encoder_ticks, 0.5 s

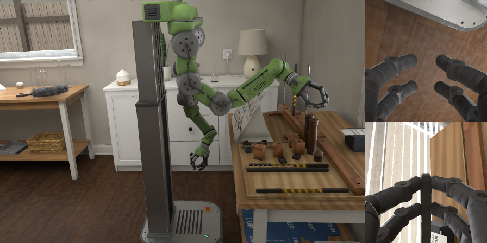R joints -13 3 37 84 104 98 -12, 650 -253 1021, 64 -58 -49, -61 -1 -79, 6, tips 18 -11 146, 18 11 146, -18 10 146, -18 -11 146. L joints 49 -19 9 50 144 67 144, 75 288 459, -36 -2 -93, -88 -33 34, 20, tips 18 18 146, 18 -18 146, -18 -18 146, -18 18 146. Torso joints 694. Base. Camera 211 -1610 1402, -10 94 -31, 99 9 -5
1905,2080,2469,3004,3232,3166,1917,6,18,-11,146,18,11,146,-18,10,146,-18,-11,146,2601,1837,2152,2620,3687,2808,3691,20,18,18,146,18,-18,146,-18,-18,146,-18,18,146,694,0,0,2048

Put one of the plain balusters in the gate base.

1797,2113,2462,3001,3170,3008,1908,0,18,18,129,18,-29,118,-18,-30,117,-18,27,119,2601,1837,2151,2619,3687,2807,3691,20,18,18,146,18,-18,146,-18,-19,147,-18,19,147,694,0,0,2048
